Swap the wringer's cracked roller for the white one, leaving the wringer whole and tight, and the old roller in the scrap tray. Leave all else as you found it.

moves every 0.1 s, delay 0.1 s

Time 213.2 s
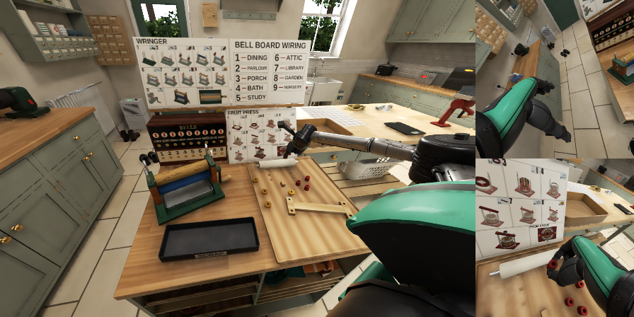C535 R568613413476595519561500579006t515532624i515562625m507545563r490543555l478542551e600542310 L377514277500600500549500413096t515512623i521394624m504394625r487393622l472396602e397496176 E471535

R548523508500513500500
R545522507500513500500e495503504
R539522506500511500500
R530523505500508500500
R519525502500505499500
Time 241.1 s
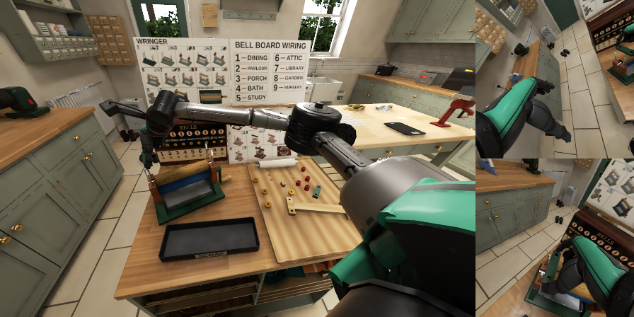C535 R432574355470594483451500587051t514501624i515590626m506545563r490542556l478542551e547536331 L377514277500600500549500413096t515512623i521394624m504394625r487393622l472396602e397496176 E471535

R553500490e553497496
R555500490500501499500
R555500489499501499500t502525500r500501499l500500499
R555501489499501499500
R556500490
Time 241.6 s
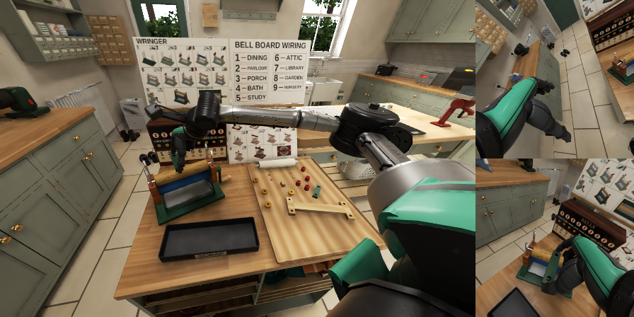C535 R460574350469594484452499588051t514501625i515590626m506545563r490542556l478542551e574535326 L377514277500600500549500413096t515512623i521394624m504394625r487393622l472396602e397496176 E471535

R556500490500501499500
R555500489
R555500489499501500500
R555500489499501500500
R555500490
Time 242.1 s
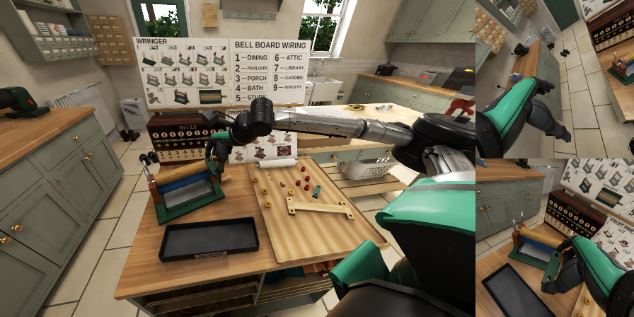C535 R489574344469594485455499589051t514501625i515590626m506545563r490543555l478542551e601535309 L377514277500600500549500413096t515512623i521394624m504394625r487393622l472396602e397496176 E471535

R555500490499501499500
R555500490
R555500490500501499500e531502439
R555500490500501500500
R554500490499501500500
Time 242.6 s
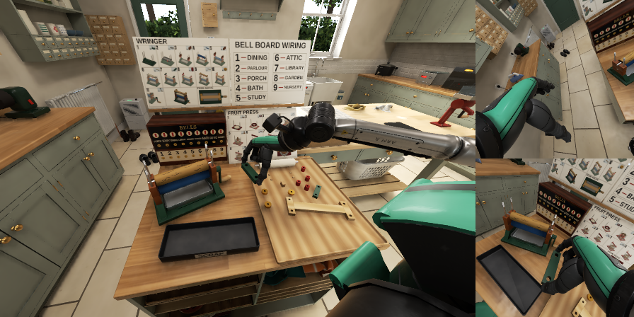C535 R517574339469594486457499590051t514501625i515590626m506545563r490543555l478542551e618535278 L377514277500600500549500413096t515512623i521394624m504394625r487393622l472396602e397496176 E471535

R548500491
R540500492500501499500
R529504495e501505469
R519509497
R510520500
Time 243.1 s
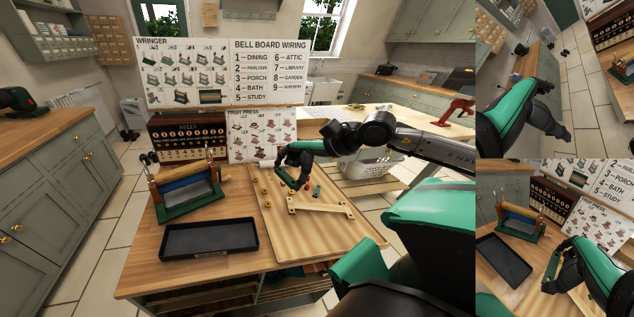C535 R537574335469594487458499591051t514501625i515590626m506545563r490543555l478542551e621536258 L377514277500600500549500413096t515512623i521394624m504394625r487393622l472396602e397495176 E471535

R503531500499500500500
R500542501
R500549501e500498508
R500554500e501500511
R500555500e500501517
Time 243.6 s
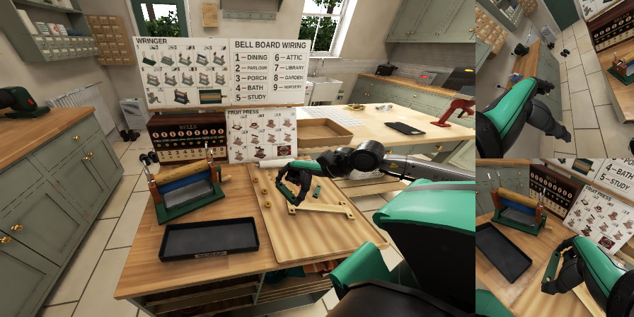C535 R540595335469594485458500591051t514501625i515590626m506545563r490543555l478542551e621535259 L377514277500600500549500413096t515512623i521394624m504394625r487393622l472396602e397495176 E471535

R500554500e500502520
R500554500e498507524
R499552500
R499547501
R500537501
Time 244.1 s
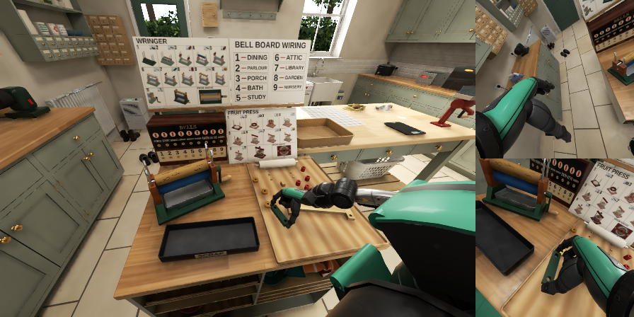C535 R539624335469594485458500591051t514501625i515590626m506545563r490543555l478542551e620538272 L377514277500600500549500413096t515512623i521394624m504394625r487393622l472396602e397496176 E471535

R500527500
R500518500
R501512500
R500506500
hold
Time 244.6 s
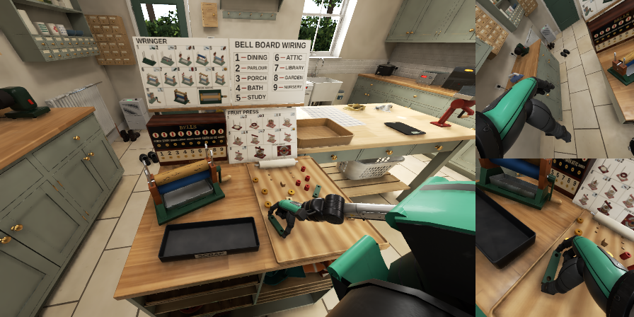C535 R540636335469594486458500591051t514501625i515590626m506545563r490543555l478542551e618542277 L377514277500600500549500413096t515512623i521394624m504394625r487393622l472396602e397496176 E471535

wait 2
Rt501514500i501487500
Rt500501500i500499500
R500499500500500501500t500499500i500501500
Rt500498500i500501500
Rt500498500i500502500
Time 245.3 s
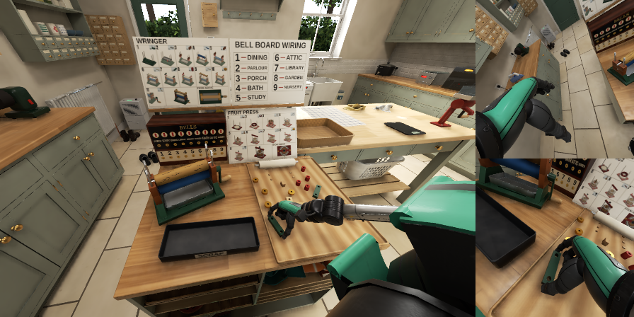C535 R539636335469594486458500591054t514500624i515592625m506545563r490543555l478542551e619542277 L377514277500600500549500413096t515512623i521394624m504394625r487393622l472396602e397496176 E471535

Rt500498500i500502500
Rt500493500i500509500m500499504r500499502l500499501
Rt501492499i501510499m500500506r500498506l501498505
Rm500500506r500499505l501499504
Rm500500506r500499507l501499506
Ri500503499m500499505
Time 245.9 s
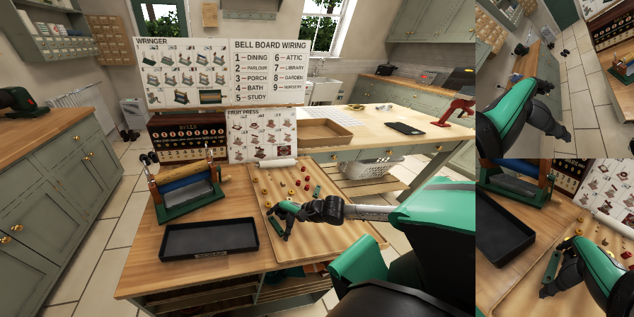C535 R539636335468594486458500591067t515490624i516601625m506544569r490541561l478540555e619542277 L377514277500600500549500413096t515512623i521394624m504394625r487393622l472396602e397496176 E471535

Rm500499504r500499504l500499504
Rr500500502l500500502
hold
Rr500500501l501500501
hold
hold
hold
hold
hold
hold
hold
hold
R500500500
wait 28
R500493500
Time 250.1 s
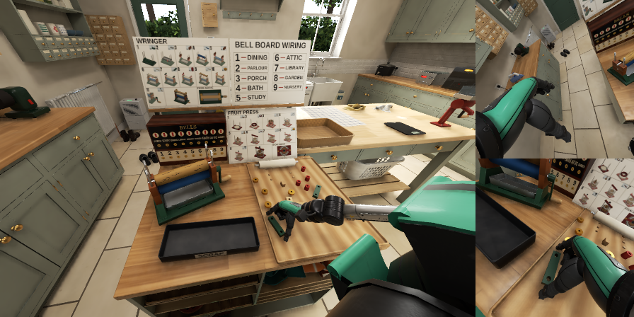C535 R539636335468594486458500591068t515490623i516602625m506543574r490540566l479539560e619542277 L377514277500600500549500413096t515512623i521394624m504394625r487393622l472396602e397496176 E471535

R500479500
R500464499
R500453499
R500447499
R500444500e503485474
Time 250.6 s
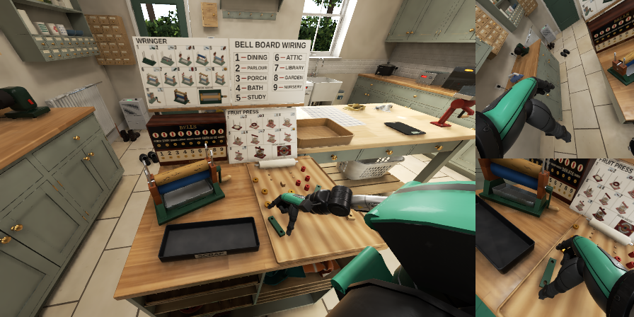C535 R540620335468594486458499591068t515490623i516602625m506543574r490540566l479539560e620533269 L377514277500600500549500413096t515512623i521394624m504394625r487393622l472396602e397496176 E471535

R500444500e502492473
R500444500e501496476
R500445499e500498480
R500448500500500500500e500501485
R499456500e499504493
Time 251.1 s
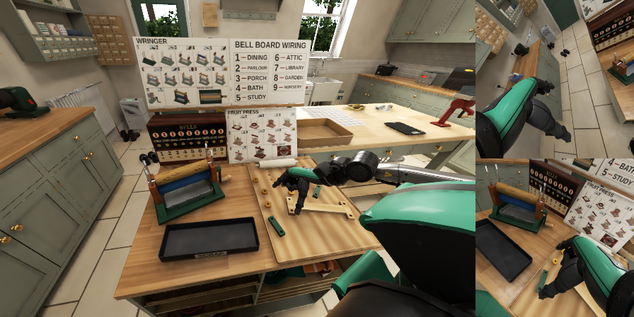C535 R540591335468594486458499591068t515490623i516602625m506543574r490540566l479539560e621530257 L377514277500600500549500413096t515512623i521394624m504394625r487393622l472396602e397496176 E471535

R497466501
R493477503500499500500
R485488507500499498500
R474495511501499497500
R463499515502499497500
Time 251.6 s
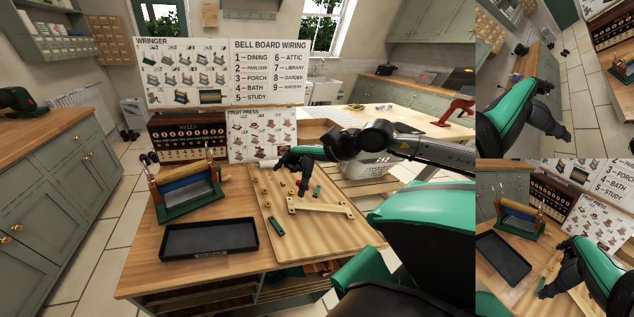C535 R535577337471595486458500591068t515490623i515602625m506543574r490540566l479539560e621531265 L377514277500600500549500413096t515512623i521394624m504394625r487393622l472396602e397495176 E471535

R454499518502499496500
R449499520503499495500
R447499520503499495500
R447499520503499496500
R447499520504499495500
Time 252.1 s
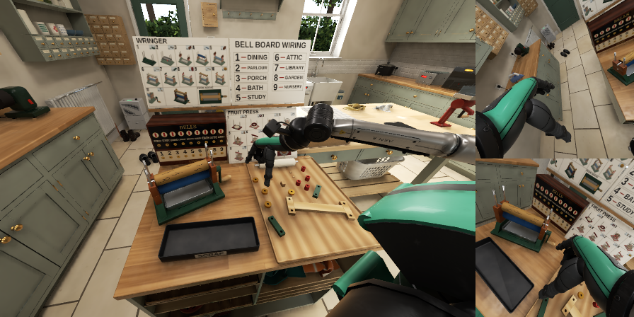C535 R511577346479597489455500589068t515490623i515602625m506543574r490540566l479539560e609535299 L377514277500600500549500413096t515512623i521394624m504394625r487393622l472396602e397495176 E471535

R447499520504499495500e452509555
R446499520503499495500
R447499521504498495500
R447500521504498495500
R447499521504499495500
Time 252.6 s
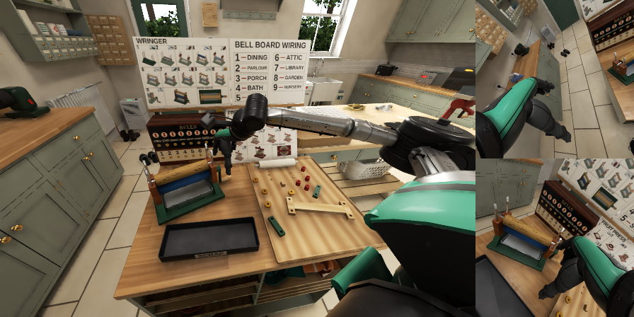C535 R485577356487599493453500588068t515490623i515602625m506543574r490540566l479539560e587538320 L377514277500600500549500413096t515512623i521394624m504394625r487393622l472396602e397496176 E471535

R447499521503499495500
R448499520503499495500
R453500519504499496500
R461500516503499496500
R470502513503499497500
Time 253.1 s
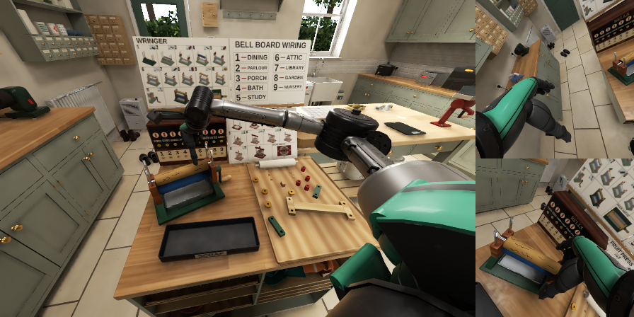C535 R459577366496600497451500587068t515490623i515602625m506543574r490540566l479539560e557538331 L377514277500600500549500413096t515512623i521394624m504394625r487393622l472396602e397495176 E471535

R479505509
R488513507502499499500
R495523504
R499524502
R500513500
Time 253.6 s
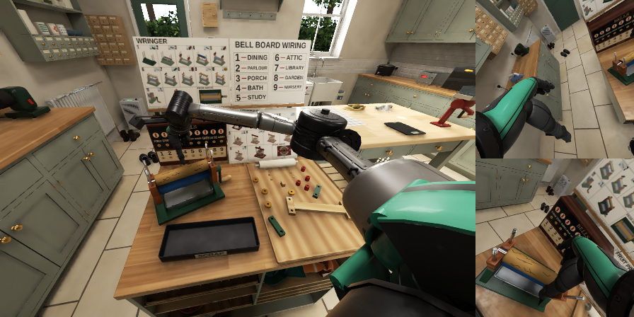C535 R448584371500600500450500586068t515490623i515602625m506543574r490540566l479539560e544541331 L377514277500600500549500413096t515512623i521394624m504394625r487393622l472396602e397496176 E471535

hold
hold
hold
Ri501502499m500500503
Rt500499500i503503500m499504521
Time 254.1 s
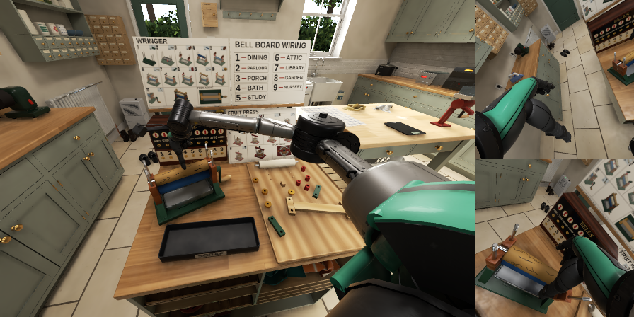C535 R448586371500600500450500586068t515490623i516602625m506543574r490540566l479539560e545541331 L377514277500600500549500413096t515512623i521394624m504394625r487393622l472396602e397496176 E471535

Ri506504499m498521541
Rt500498500i507504499m499554546
Rm501554530
Rm502542510
Rm501519500
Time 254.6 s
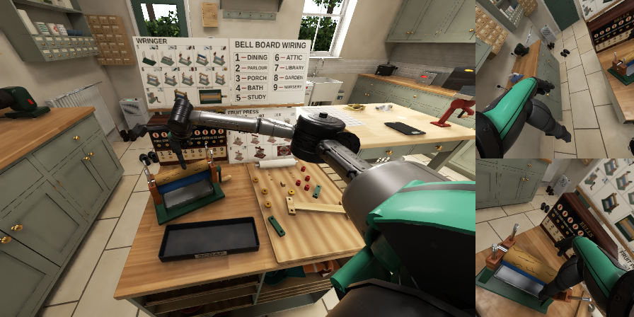C535 R448586371500600500450500586096t515488623i523606624m506598626r490540566l479539560e545541331 L377514277500600500549500413096t515512623i521394624m504394625r487393622l472396602e397496176 E471535

hold
hold
hold
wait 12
R500512500t500508501i500493501m500496500
R500525500t500513501i500488501m500490500
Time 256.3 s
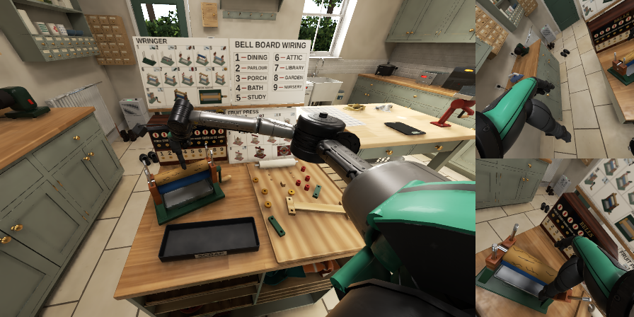C535 R448587371500600501450499586096t515489623i523604625m506605625r490540566l479539560e545542331 L377514277500600500549500413096t515512623i521394624m504394625r487393622l472396602e397496176 E471535

R501532500499500500500t500515501i500485501m500487500
R500531500t500506500i500495500m500488500
R500525500t500505500i500495500m500494500
R500518500t500504500i500499500m500499500
R500509500t500511500i500495500m500497500r500500499l500500499
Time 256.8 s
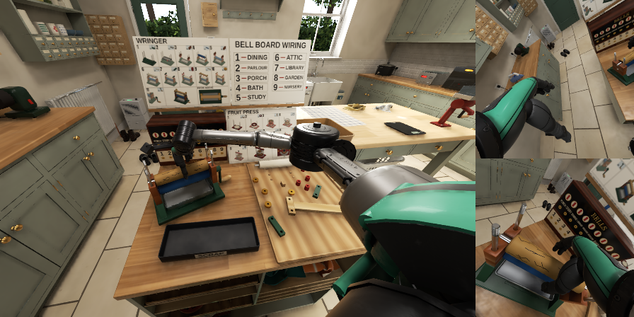C535 R448601371500600500449500586073t515503624i523591625m506591625r490540566l479539560e544547330 L377514277500600500549500413096t515512623i521394624m504394625r487393622l472396602e397496176 E471535

Rt500503500i500499500m500499500r500499500l500500499
Rt500498500m501498500r500499500l500499500
Rr500500501l500500501
Rt500503500i500497500m500497500
Ri500495500m500495500
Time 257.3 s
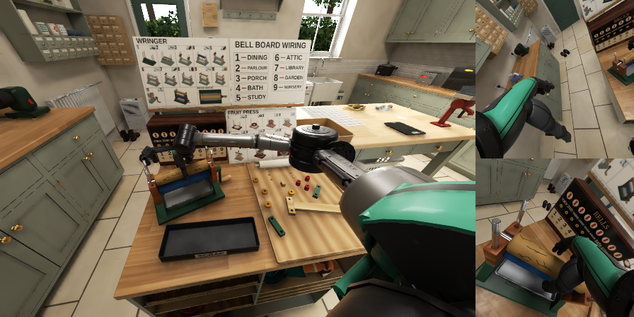C535 R448602371500600500449500586068t515506624i523589625m507589625r490540566l479539560e544548330 L377514277500600500549500413096t515512623i521394624m504394625r487393622l472396602e397496176 E471535

Rm500495500
Rt500505500i500495500m500495500
Rt500504500i500495500m500495500
Rt500504500i500495500m500495500
Rt500504500i500495500m500495500
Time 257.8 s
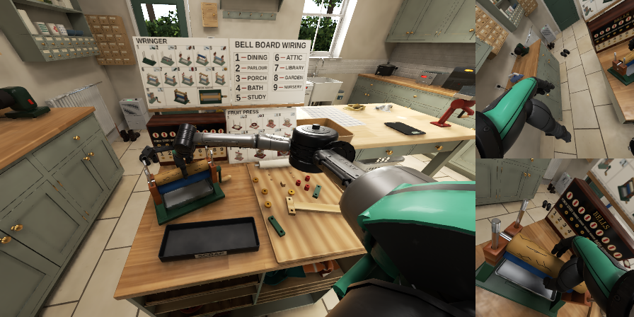C535 R448602371500600500449500586052t515514624i523580625m506581625r490540567l479539560e544548330 L377514277500600500549500413096t515512623i521394624m504394625r487393622l472396602e397496176 E471535

Rt500504500i500495500m500495500
Rt500504500i500495500m500495500
Rt500504500i500495500m500495500
Rt500504500i500495500m500495500
Rt500504500i501500500m500500501
Rt500509499i500495499m500496499r500500498l500500499
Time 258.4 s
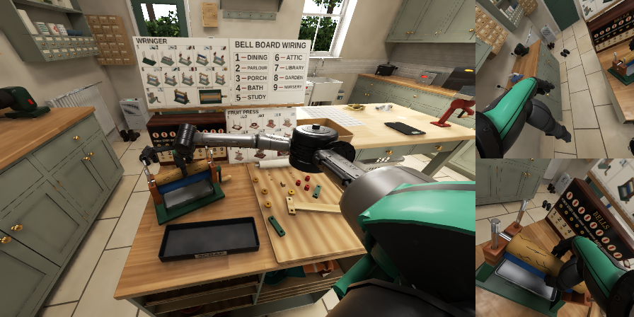C535 R448602371500600500450500586041t515518625i524574626m506574626r490540567l479539560e544548330 L377514277500600500549500413096t515512623i521394624m504394625r487393622l472396602e397496176 E471535

Rt501520496i499490498m500491497r500500497l501500497
Rt502528492i498485496m499486495
Rr500500497l501501497
Rt502528492i498484496m499485495r500500497l501500497
hold
Rt503528492r500500497l500500498
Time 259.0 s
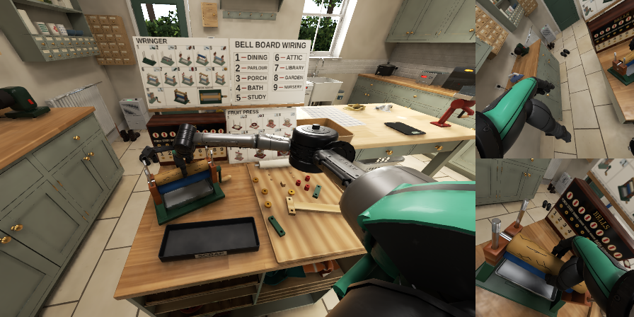C535 R448602371500600500449500586038t515521624i523573625m506573625r490540561l479539555e544548330 L377514277500600500549500413096t515512623i521394624m504394625r487393622l472396602e397496176 E471535

R501499500l500500498
R501494500
R501487500r500501497l500501498
R500475500
R500464499
R500453499m500486496r500501499l500501499
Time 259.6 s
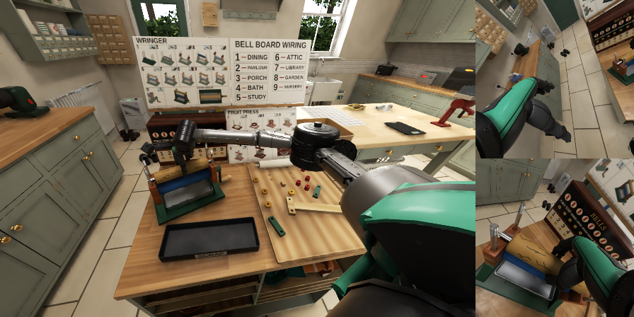C535 R448596371500600500450500586038t515520624i523573625m506573625r490541558l479540552e545544331 L377514277500600500549500413096t515512623i521394624m504394625r487393622l472396602e397495176 E471535

R500450499
R500457499
R502468497r499501499l500501499
R506480491
R511489482
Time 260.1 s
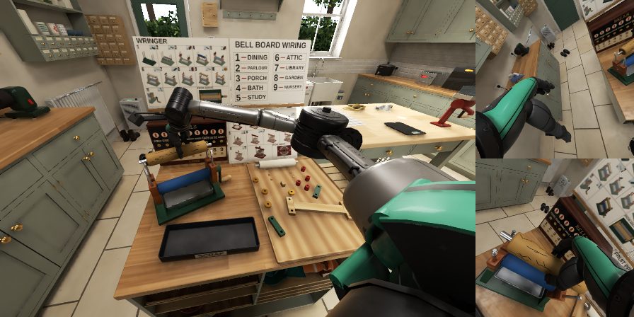C535 R449576370500600500450500586038t515520624i523573625m506573625r490542557l478542551e546537331 L377514277500600500549500413096t515512623i521394624m504394625r487393622l472396602e397495176 E471535

R517496471
R522499462
R526507457500502500500
R527514456500505500500
R526524458499510499500
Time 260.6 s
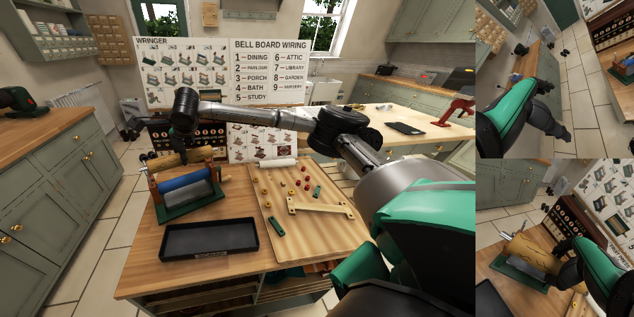C535 R458576355499600500450499587038t516520624i523573625m506573625r490542556l478542551e556537331 L377514277500600500549500413096t515512623i521394624m504394625r487393622l472396602e397496176 E471535

R525531460499514499500
R524535462499516499500
R523536463499516500500
R521537466499517500500
R520538469499517499500
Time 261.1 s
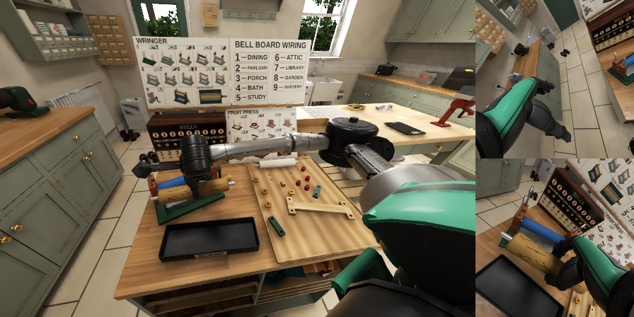C535 R472594333499600500475499597038t516520625i523573625m506573625r490542556l478542551e562546329 L377514277500600500549500413096t515512623i521394624m504394625r487393622l472396602e397496176 E471535

R515543475499511499500
R510547482
R506544490
R503536496
R501520499500501500500
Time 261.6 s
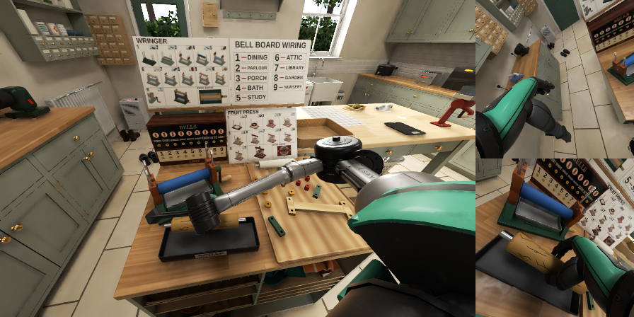C535 R478617323500600500488500599038t516520625i523573625m506573625r490542556l478542551e560556327 L377514277500600500549500413096t515512623i521394624m504394625r487393622l472396602e397495176 E471535

R500506499
Rt501529491i499485497r500501499
hold
hold
hold
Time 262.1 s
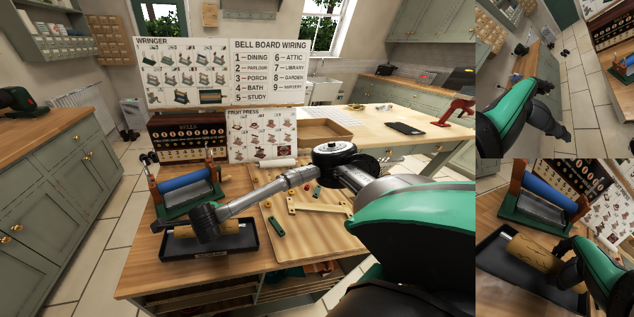C535 R478621323500600500489500599038t515520624i523573625m506573625r490543556l478542551e560557327 L377514277500600500549500413096t515512623i521394624m504394625r487393622l472396602e397496176 E471535

R505504499
R509512498500499500500
R507519497
R503520498
R500517499
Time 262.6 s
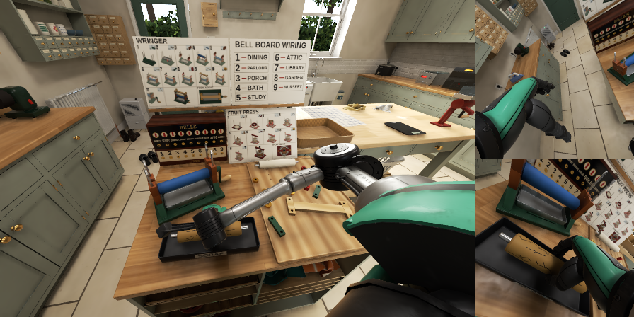C535 R480626322500600500488500599038t515520624i523573625m506573626r490543556l478542551e562558326 L377514277500600500549500413096t515512623i521394624m504394625r487393622l472396602e397496176 E471535

R500513500
R500508500
R500505499
R500502499
R500500500
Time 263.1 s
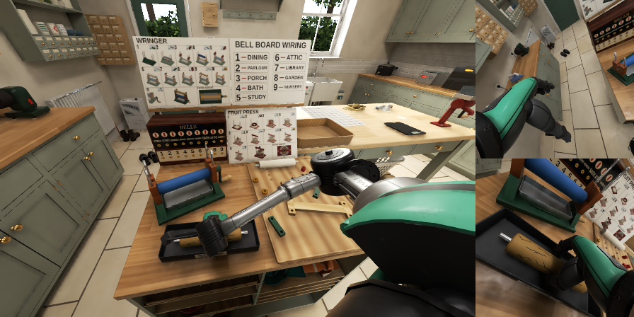C535 R480634322500600500488500599038t515520624i523573625m506573626r490543556l478542551e561561325 L377514277500600500549500413096t515512623i521394624m504394625r487393622l472396602e397496176 E471535

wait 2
R500500500t501515497i499492499m500492498
Rt500501500i500500501m500499500
Rt500499500i500501500m500501500
Rt500499500i500502500m500502500
Rt500499500i500502500m500502500
Rt500498500i500503500m500503500
Rt500492500i500508500m500508500r500499504l500498503
Rt501491499i500509499m500510499r500499503l500499503
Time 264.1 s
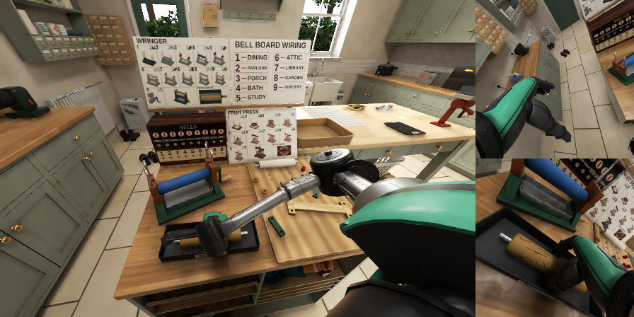C535 R480634322500600500488500599045t514517625i523577626m507576626r490543556l478542551e561561326 L377514277500600500549500413096t515512623i521394624m504394625r487393622l472396602e397496176 E471535

Rm500510499r500498507l501498506
Rt500497500m500509500r500499504l501499503
Rm500509500
Rm500510500r500500502l500500502
Rt500497500m500510500r500500502
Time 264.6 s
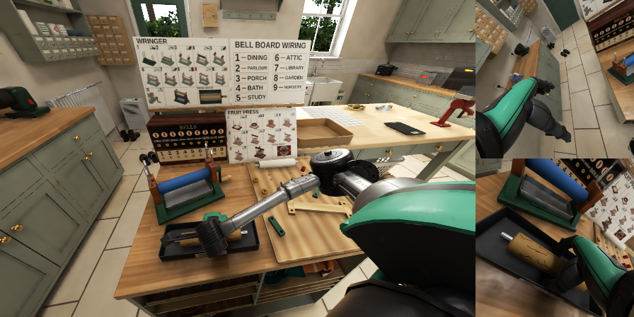C535 R480634322500600500488500599057t515512624i523585625m506582625r490541563l478540557e561562326 L377514277500600500549500413096t515512623i521394624m504394625r487393622l472396602e397496176 E471535

Rm500510500r500500502
Rm500510500r500500502l500500502
Rt501495500m499511500r500500502
R501491502t501494500l501500501
R501477502l501499501
R499463504t501494500m500509500
R497453507t499500500m501497500
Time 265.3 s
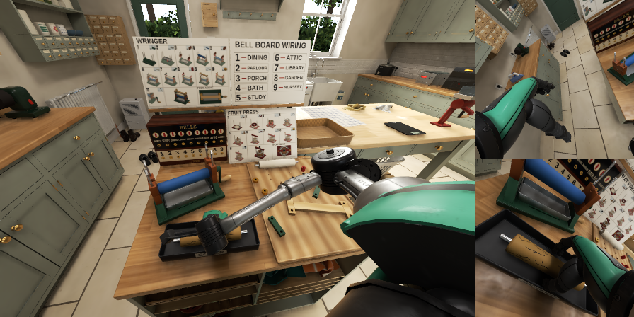C535 R480628322500600500488500599066t515507624i523585625m505592625r490541566l479539560e562558327 L377514277500600500549500413096t515512623i521394624m504394625r487393622l472396602e397496176 E471535

R495449513500496500500t500502500m501493500
R492451521500489500500m500492500
R490454528500484500500t500502500
R489456531501483500500
R490456533501484500500
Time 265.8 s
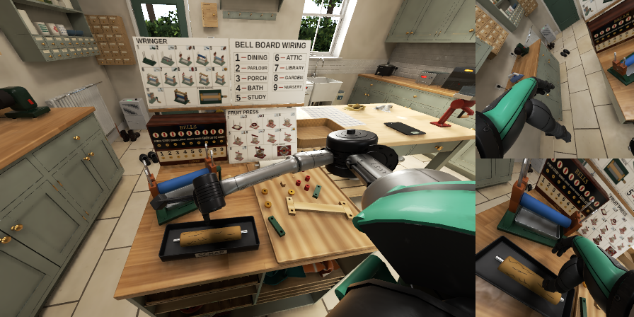C535 R476603333500600500472500596061t515508624i523585625m506585625r490541566l479539560e568545328 L377514277500600500549500413096t515512623i521394624m504394625r487393622l472396602e397496176 E471535

R492457536500484500500
R499461539500486500500
R508467543500491500500
R519475545
R528482546501501501500
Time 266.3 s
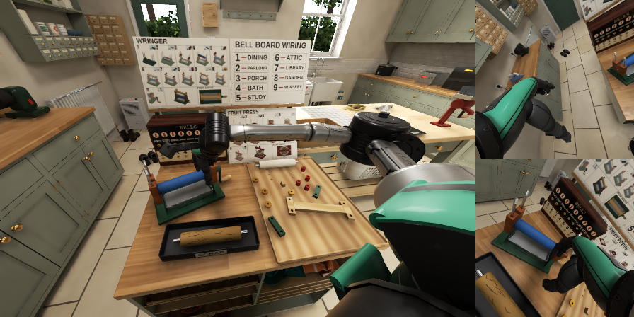C535 R476583353500600500451501587061t515509624i523585625m506585625r490541566l479539560e575537326 L377514277500600500549500413096t515512623i521394624m504394625r487393622l472396602e397496176 E471535

R532489545501503500500
R534492545500504500500
R533496546500504500500
R532499547500503500500
R530503547501502500500
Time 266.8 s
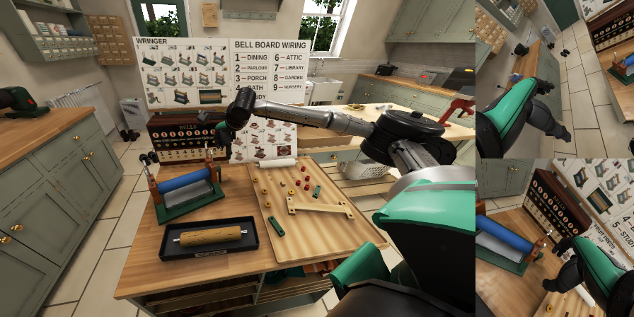C535 R491578375500600500455500589061t515509624i523585625m506585625r490541566l479539560e582537323 L377514277500600500549500413096t515512623i521394624m504394625r487393622l472396602e397496176 E471535

R528507548502501501500e502499499
R527512548503501501500
R525514548503501501500
R524518548502500501500
R523518548503500501500
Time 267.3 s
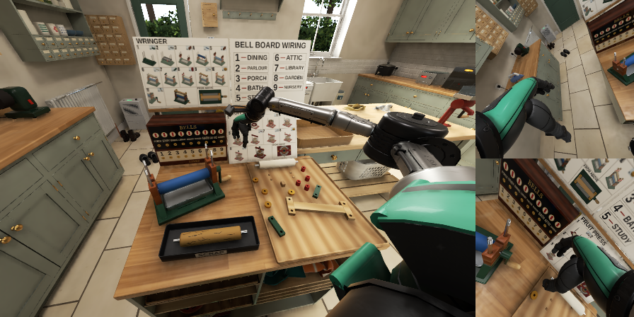C535 R506583400499600502457498590061t515509624i523585625m506585625r490541566l479539560e583538323 L377514277500600500549500413096t515512623i521394624m504394625r487393622l472396602e397496176 E471535

R524520546503500501500
R527521543503500501500
R533525536503502501500
R538528527503506501500
R542531516504509501500
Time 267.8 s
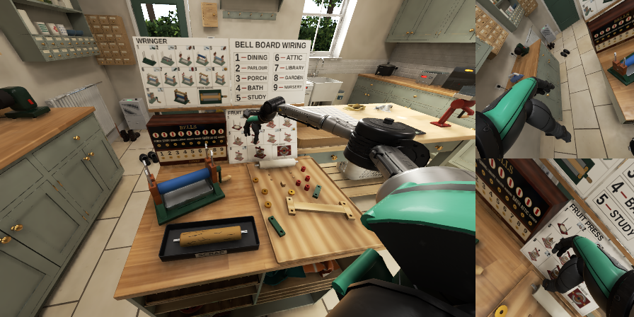C535 R523595424497600506458494591061t515509624i523585625m506585625r490541566l479539560e575543326 L377514277500600500549500413096t515512623i521394624m504394625r487393622l472396602e397496176 E471535

R544533505504511501500
R545533497503512501500
R545533493503512501500
R541530492503510501500
R535526492502509500500
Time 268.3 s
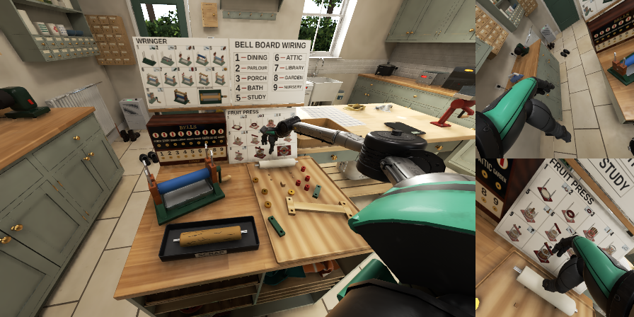C535 R544610426497599512476488596061t515509624i523585625m506585625r490541566l479539560e583547321 L377514277500600500549500413096t515512623i521394624m504394625r487393622l472396602e397496176 E471535

R523517494501506500500
R511508498
hold
hold
hold
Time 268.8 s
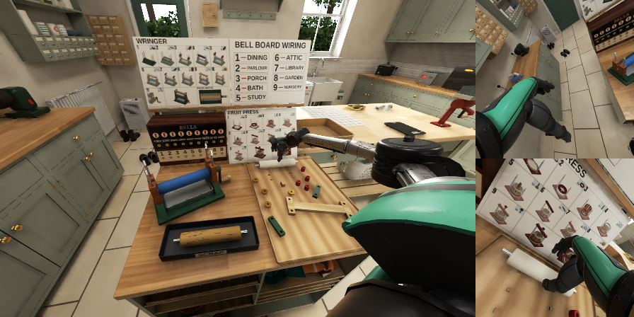C535 R554618424498599514484486598061t515509624i523585625m506585625r490541566l479539560e588548318 L377514277500600500549500413096t515512623i521394624m504394625r487393622l472396602e397496176 E471535

hold
R505511500
R509522500500501500500
R508530501
R503530503
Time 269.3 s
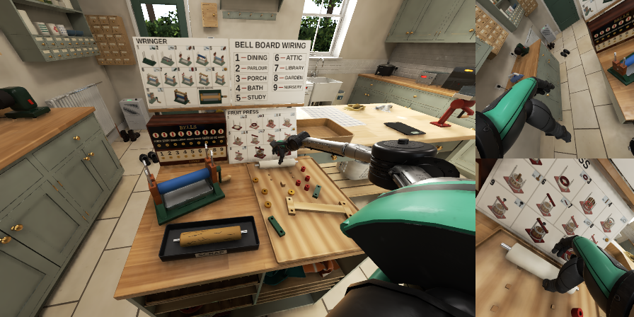C535 R557626424498599514485486598061t515509624i523585625m506585625r490541566l479539560e586551319 L377514277500600500549500413096t515512623i521394624m504394625r487393622l472396602e397496176 E471535

R501526503
R500518502
R500509501
hold
hold
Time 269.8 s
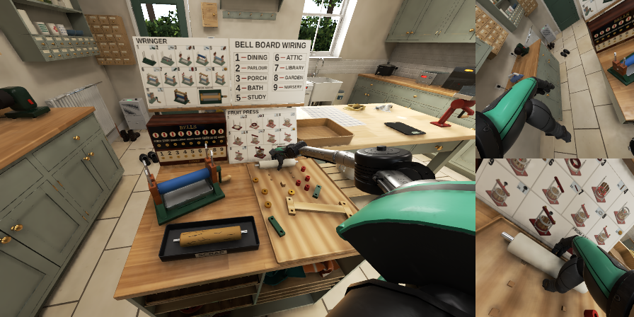C535 R557634425498599514485486598061t515509624i523585625m506585625r490541566l479539560e581555320 L377514277500600500549500413096t515512623i521394624m504394625r487393622l472396602e397496176 E471535

hold
Rt500502500i500497500m500497500
Rt500504500i500494500m500495500
Rt500504500
Rt500504500i500495500m500495500
Rt500504500i500495500m500495500
Rt500504500i500495500
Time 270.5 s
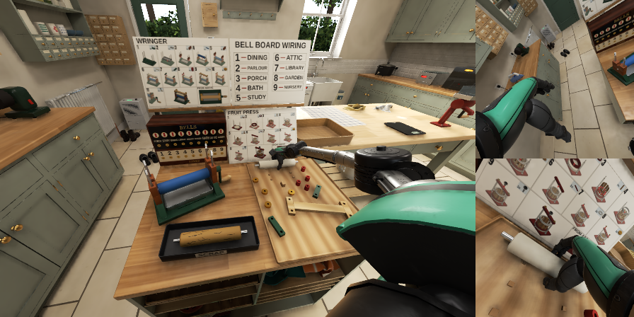C535 R557634425498599514485486598050t515513624i523578625m506579625r490541566l479539560e582555320 L377514277500600500549500413096t515512623i521394624m504394625r487393622l472396602e397496176 E471535

Rt500504500i500496500m500496500
Rt500504500i500496500m500496500
Rt500504500i500501500m500496500
Rt500504500m500501500
Ri500498500m500498500
